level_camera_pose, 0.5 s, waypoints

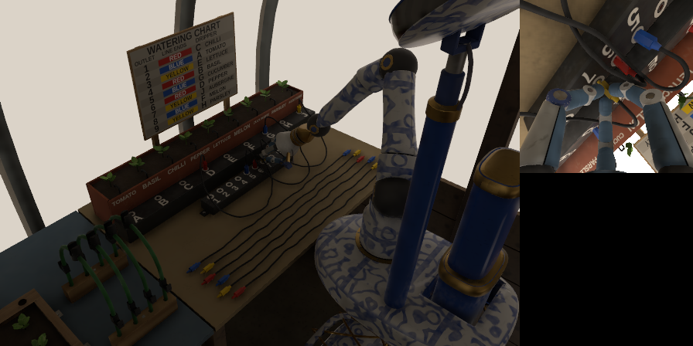R 9 970 1335, -65 69 31, -62 -72 31, 10, tips 0 -12 145, 11 6 145, -13 6 145. Base. Camera 1037, -1 62 79, 100 1 0
R502743584435569531438428531010t500500500i500500500m500500500 B500500500

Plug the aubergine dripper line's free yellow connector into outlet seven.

R501739585451585521422447533022t500494502i507505502m496504502
